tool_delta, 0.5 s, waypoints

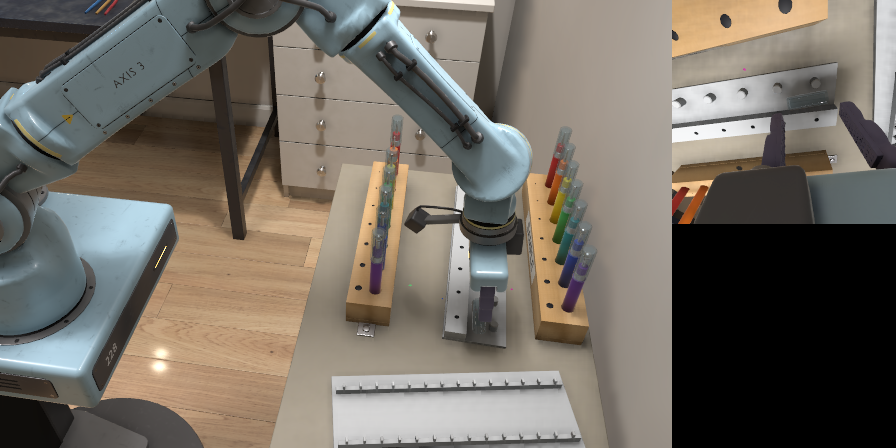R 202 625 588, 10 99 -1, -14 0 -99, 56. Camera 684, 0 67 74, 100 -1 0

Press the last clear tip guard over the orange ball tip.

R499500512500500500500
